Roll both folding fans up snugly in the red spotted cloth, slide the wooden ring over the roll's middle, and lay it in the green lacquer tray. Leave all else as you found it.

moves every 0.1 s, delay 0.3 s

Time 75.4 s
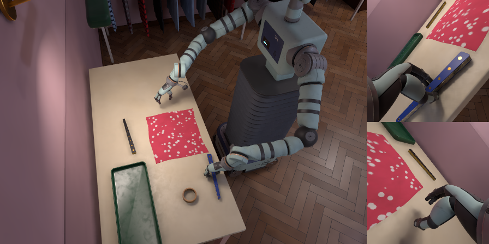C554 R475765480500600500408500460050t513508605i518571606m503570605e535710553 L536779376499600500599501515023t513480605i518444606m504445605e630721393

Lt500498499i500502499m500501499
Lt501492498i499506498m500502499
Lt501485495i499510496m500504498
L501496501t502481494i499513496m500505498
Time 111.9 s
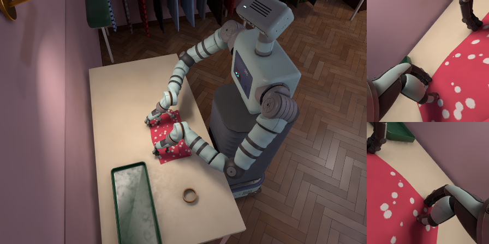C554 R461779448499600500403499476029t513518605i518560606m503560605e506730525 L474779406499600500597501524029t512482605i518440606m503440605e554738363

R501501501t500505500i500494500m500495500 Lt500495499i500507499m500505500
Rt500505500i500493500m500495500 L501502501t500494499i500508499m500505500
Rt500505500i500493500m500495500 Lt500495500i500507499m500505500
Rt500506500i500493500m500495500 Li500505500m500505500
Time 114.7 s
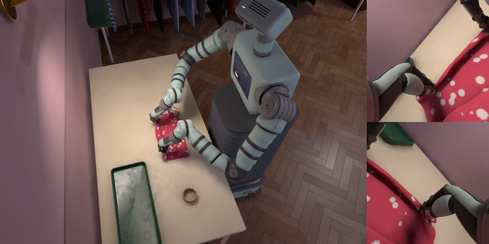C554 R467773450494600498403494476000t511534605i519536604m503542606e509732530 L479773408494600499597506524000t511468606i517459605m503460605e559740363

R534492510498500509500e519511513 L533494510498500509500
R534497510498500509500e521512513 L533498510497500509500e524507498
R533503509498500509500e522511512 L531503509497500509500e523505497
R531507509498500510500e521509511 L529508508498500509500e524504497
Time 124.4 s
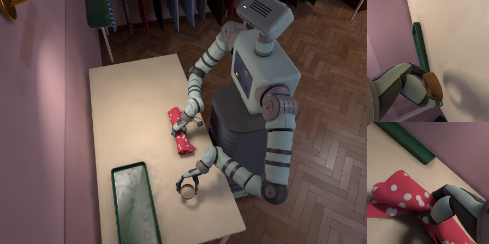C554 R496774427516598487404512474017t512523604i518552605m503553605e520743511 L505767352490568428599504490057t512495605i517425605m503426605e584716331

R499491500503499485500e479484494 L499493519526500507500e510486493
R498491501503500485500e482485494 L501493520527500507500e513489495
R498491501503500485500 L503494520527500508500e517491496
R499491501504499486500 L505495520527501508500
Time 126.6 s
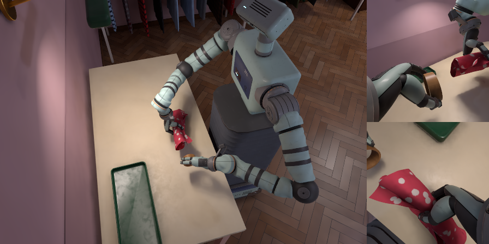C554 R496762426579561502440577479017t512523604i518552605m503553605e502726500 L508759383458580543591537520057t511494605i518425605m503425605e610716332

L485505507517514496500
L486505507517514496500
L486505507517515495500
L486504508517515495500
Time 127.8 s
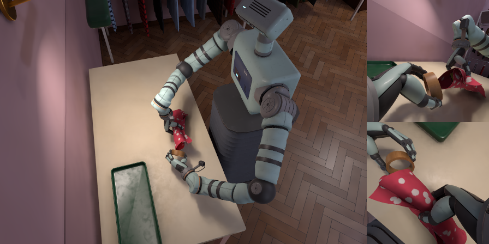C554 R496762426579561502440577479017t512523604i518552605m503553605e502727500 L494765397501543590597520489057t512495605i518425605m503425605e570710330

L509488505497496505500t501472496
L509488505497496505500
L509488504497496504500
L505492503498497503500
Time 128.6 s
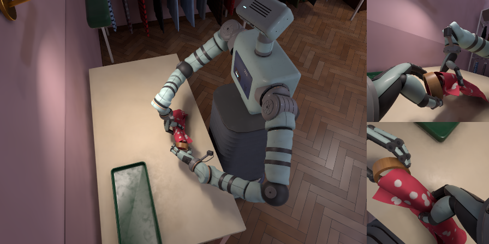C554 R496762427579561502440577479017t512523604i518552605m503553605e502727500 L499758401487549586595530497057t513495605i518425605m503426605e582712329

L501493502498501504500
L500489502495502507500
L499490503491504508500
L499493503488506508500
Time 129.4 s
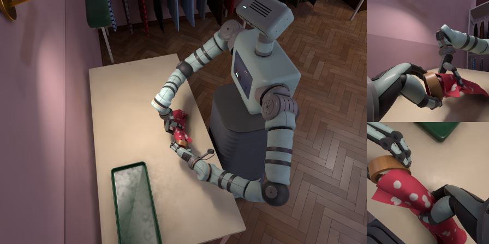C554 R496762426579561502440577479017t512523604i518552605m503553605e502727500 L498755401486560579590541485057t512495605i518425606m503426605e579707327

L502495503483504506500
L504495503484503506500
L506497503489503505500
L508498503494502505500
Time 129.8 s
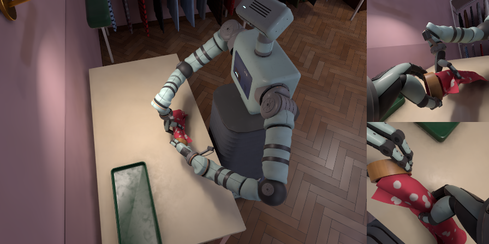C554 R496762426579561502440577479017t512523604i518552605m503553605e502727500 L498754401486576563584543467057t512495605i518425606m503426605e574698325

L506499502497501503500
hold
hold
hold
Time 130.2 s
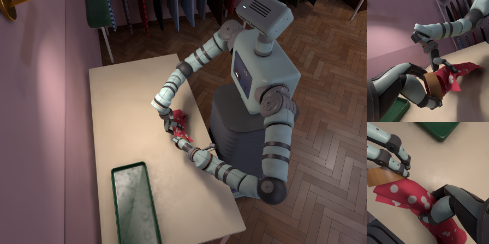C554 R496762427579561502440578479017t512523604i518552605m503553605e502727500 L500753402482583552579544458057t512495605i518425606m503426605e574696324

hold
L503497503496497504500
L506496505492494508500
L507496506491493510500
L506497506491492511500t503472496i498520498m501510498e513518503
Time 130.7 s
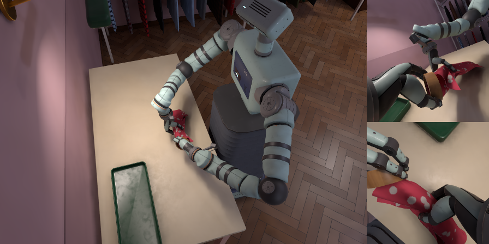C554 R496762426579561502440578479017t512523604i518552605m503553605e502727500 L500753402481584551579544458057t512495605i518425606m503426605e575697324

L505498505492492511500
L505500504494492512500
L505501504494493512500
L505501504494493512500
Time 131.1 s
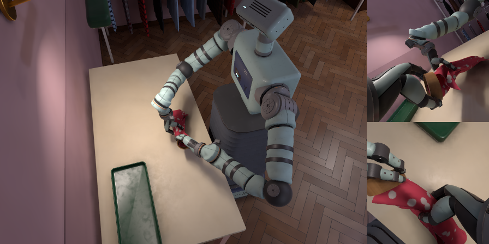C554 R496762427579561502440577479017t512523604i518552605m503553605e502726500 L502752404463585537577550460057t512495605i518425605m504426605e582704326

L505502504495493513500
L505504504496494514500
L505505503496494514500
L504504503497494513500
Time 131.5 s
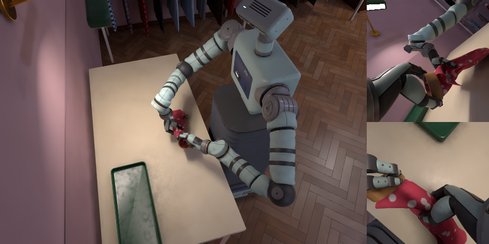C554 R496762426579561502440578479017t512523604i518552605m503553605e502726500 L503753404445580524571560463057t513495605i517425605m504426605e591717331

L503502503498497508500
L502500501499499503500
hold
Lt500472496i500520499
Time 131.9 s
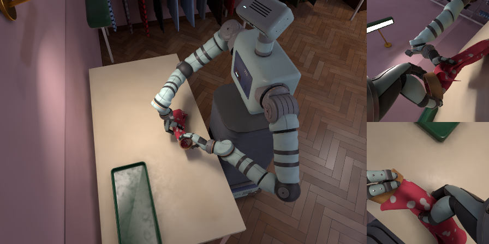C554 R496762427579561502440577479016t512523604i518552605m503553605e502726500 L504755405429568515561571466057t513495605i517425605m504426605e601729339

hold
hold
L502496495503499500500
L503494487507498499500e511495497
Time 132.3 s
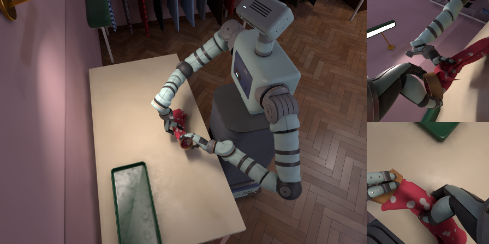C554 R496762426579561502440578479016t512523604i518552605m503553605e502726500 L504755405428568515560572466057t512495605i517425606m504426605e602729340

L503493484508497499500
L503492485508497499500
L504494488510494497500
L505497493512490495500
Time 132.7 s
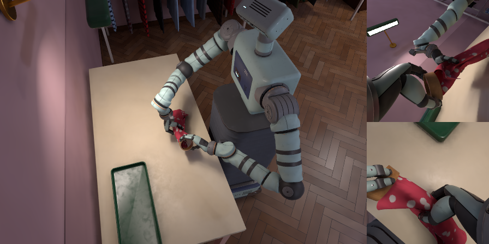C554 R496762427579561502440577479016t512523604i518552605m503553605e502727500 L505754401428567518562573472057t511495605i518425606m504426605e606727339

L505498498513488494500
L505498500513488494500t503472496
L505499500513488494500
L505499501513488493500e505509510
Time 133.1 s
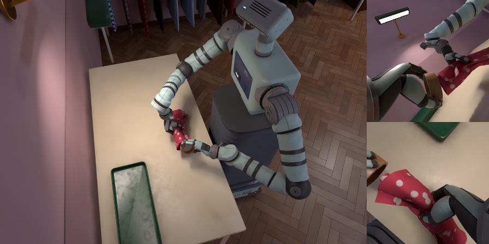C554 R496762426579561502440577479016t512523604i518552605m503553605e502727500 L506752396430568521568573491057t511495605i518425606m504426605e611728341

L505499501513488493500e504509511
L505499501513489494500e506510513
L505500501513489494500
L505500501512488493500
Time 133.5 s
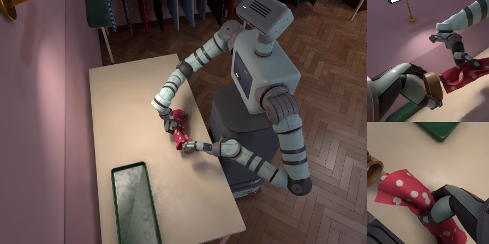C554 R496762427579561502440577479016t512523604i518552605m503553605e502727500 L508752396433571523574564518057t512495605i518425606m504426605e614732346

L505499501512488493500
L505499500513488494500
L505499500513488494500
L505499501513488493500
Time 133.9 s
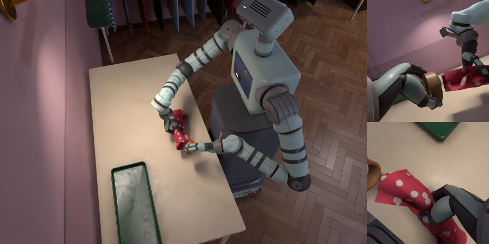C554 R496762426579561502440577479016t512523604i518552605m503553605e502727500 L511753396436573525575551543057t512495605i518425606m504426605e617738353

L505499501513488493500e501512521
L505500501512489493500
L504499500510490495500
L503499501508492496500e508513537
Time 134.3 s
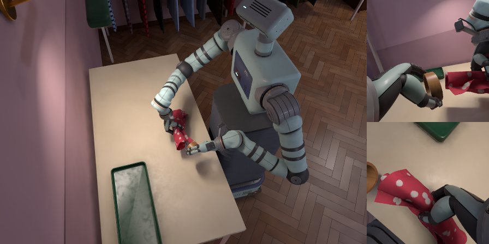C554 R496762427579561502440577479016t512523604i518552605m503553605e502727500 L512753396438573529569532565057t512495605i518425606m504426605e619743363

L503499503507494496500e515518582
L503499501505495497500e514513600
L503499500e505503561
L501499500500499500500
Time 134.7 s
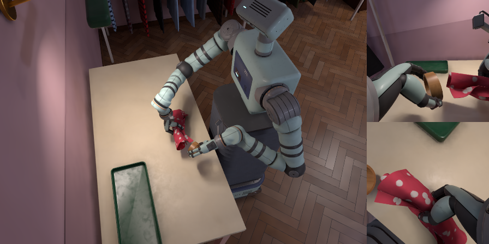C554 R496762426579561502441578479016t512523604i518552605m503553605e502726500 L514754396440574532561516577057t512495605i518425606m504426605e623749384

L500499499500499500500
hold
hold
hold
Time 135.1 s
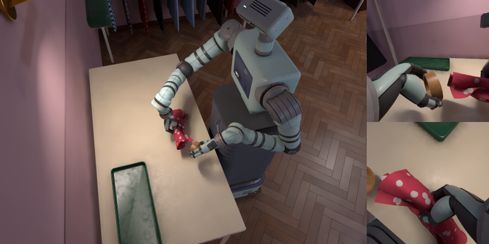C554 R496762427579561502440577479016t512523604i518552605m503553605e502727500 L514754396441574532559512580057t512495605i518425606m504426605e625750399

R501498502 L502499508496499499500e499500501
L501501514492497498500e497501503
L498501515492497499500e494502506
L496501514494497499500e492503508
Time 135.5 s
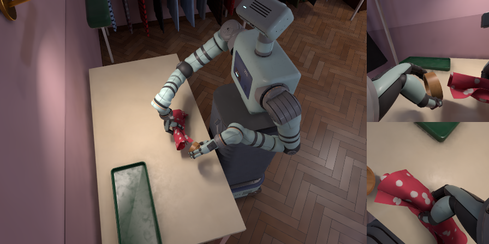C554 R496762427579561502440577479016t512523604i518552605m503553605e502726500 L514754396441574531558513580057t512495605i518425606m504426605e625750400

L495501513495497499500e490504507
L494501512495497500500e489504505
L493501509493497501500e488505500
L494500506491496502500e488505495
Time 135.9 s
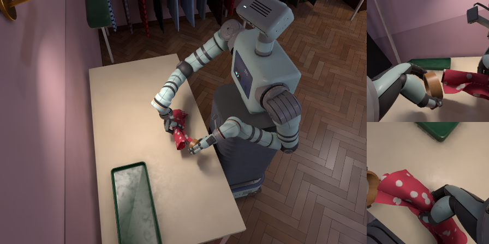C554 R496762427579561502440577479016t512523604i518552605m503553605e502726500 L513755402441578520554520581057t512495605i518425606m504426605e621751403

L495499503489495503500e488504490
L496499501487495504500e488504486
L497499500487496504500e488503482
L497499500487497505500e488503482
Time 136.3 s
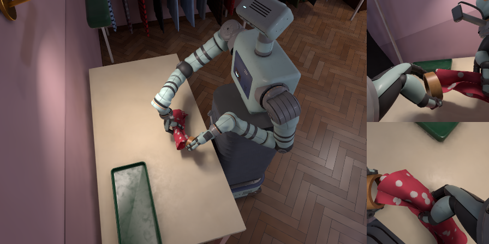C554 R496762427579561502440577479016t512523604i518552605m503553605e502727500 L510756405439579507549531581057t512495605i518425606m504426605e616753401

L497498500487498505500
L497499500488499505500
L496499500488499506500
L495500500487500506500e491502489
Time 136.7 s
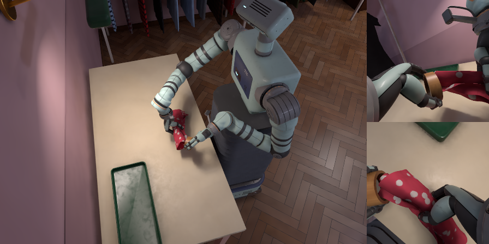C554 R496762427579561502440577479016t512523604i518552605m503553605e502726500 L508756404434574488542550576057t512495605i518425606m504426605e612754395

L495501499487501505500e490501486
L495502499487501505500
L495501499487501506500e494500492
L495501499488502506500e495501494
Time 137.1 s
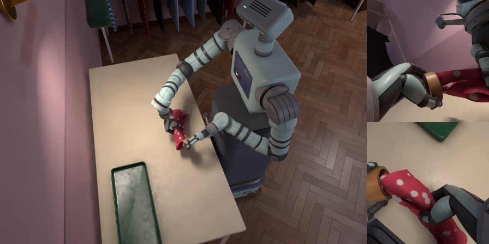C554 R496762427579561502440577479016t512523604i518552605m503553605e502727500 L506756403428564474536567565057t512495605i518425606m504426605e608755390

L497500499493501503500e496500495
L500499500498500501500
hold
hold
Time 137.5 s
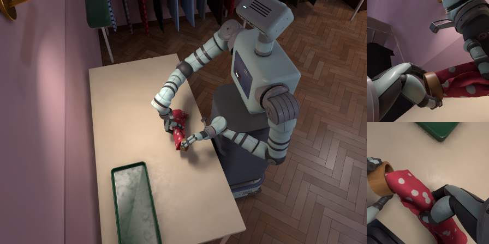C554 R496762427579561502440577479016t512523604i518552605m503553605e502727500 L503757402423553465531580550057t512495605i518425606m504426605e606755387

hold
hold
L501499500
L501499499
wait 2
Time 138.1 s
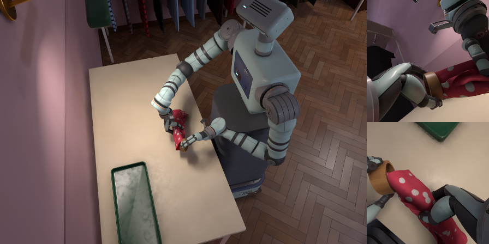C554 R496762427579561502440577479016t512523604i518552605m503553605e502726500 L503757402423552464531581550057t512495605i518425606m504426605e606755387

hold
L500498501494504497500t503472496m500510498
L499498502488507493500
L498498502487508492500
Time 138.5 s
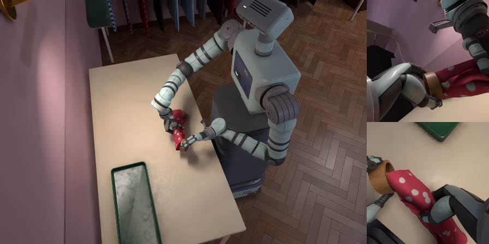C554 R496762427579561502440577479016t512523604i518552605m503553605e502726500 L503757402423552464531581550057t512495605i518425606m504426605e606755387

L498498502488509493500
L498501500492510497500
L498505499497510501500
L499506499500510504500
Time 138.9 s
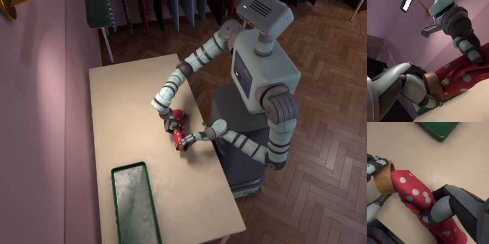C554 R496762427579561502440577479016t512523604i518552605m503553605e502726500 L502757402424554464545584531057t513495605i518425606m503426605e605753379

L499506498502509504500
L500504499502506503500
hold
hold
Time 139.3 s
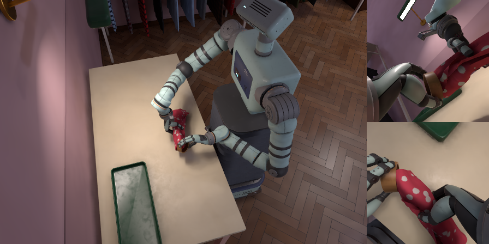C554 R496762427579561502440577479016t513523604i518552605m503552605e502726500 L501759402417550475546586523057t513495605i518425606m503426605e604750370

hold
hold
hold
Lt500472496
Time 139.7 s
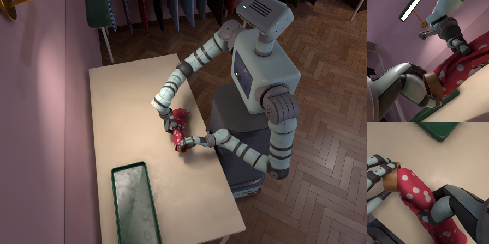C554 R496762427579561502440577479016t513523604i518552605m503552605e502726500 L501760402416550477545586522057t513495605i518425606m503426605e604750369

hold
L501499500503500501500
L501500498509500503500
L501500497514500505500
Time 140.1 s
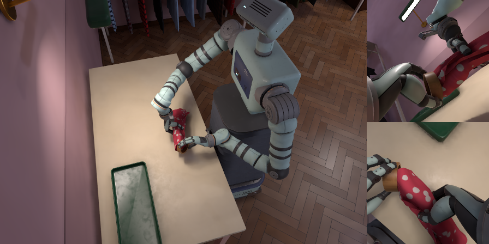C554 R496762427579561502440578479016t513523604i518552605m503552605e502726500 L501760402416550477545586523057t512495605i518425606m503426605e604750369

L502500498516501505500e503500500
L502501498516501505500
L501501497516501505500
L501500497516501505500
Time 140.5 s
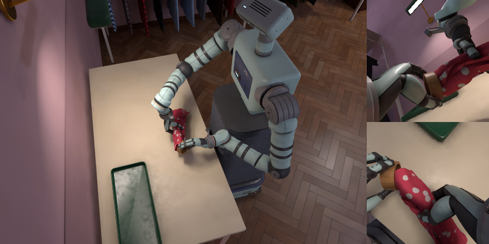C554 R496762427579561502440578479016t513523604i518552605m503552605e502726500 L501760401413548486540583538057t512495605i518425606m503426605e606750369

L502501498516500505500
L502501498516500505500
L502500498516501506500
L502500499513501505500
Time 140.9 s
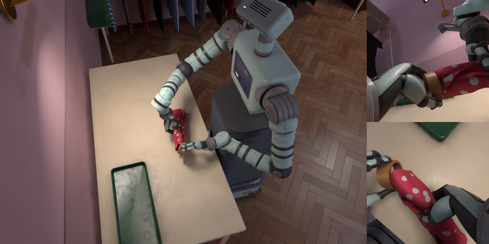C554 R496762427579561502440577479016t513523604i518552605m503553605e502726500 L501761400410543499535574557057t512495605i518425606m503426605e608750371

hold
L501499500
L501499500500500500500
hold
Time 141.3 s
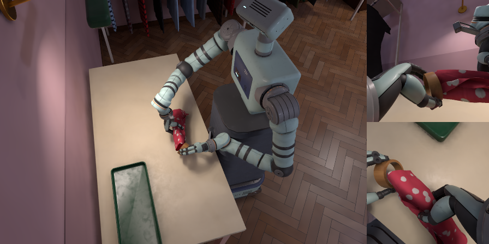C554 R496762427579561502440577479016t513523604i518552605m503553605e502727500 L502762399407537507531565569057t512495605i518425606m503426605e610750372

hold
L499501500504503500500e496498492
L498504499507506501500
L498505498508507502500
L499504498508507501500
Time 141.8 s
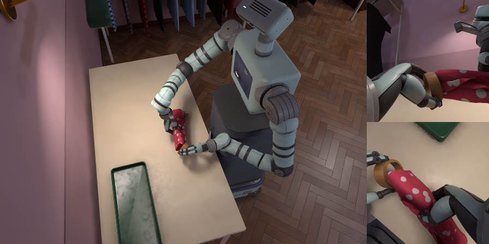C554 R496762427579561502440577479016t513523604i518552605m503553605e502727500 L501762399407537510532563571057t512495605i518425606m503426605e609750370

L500501499505505500500
L500499500
hold
hold
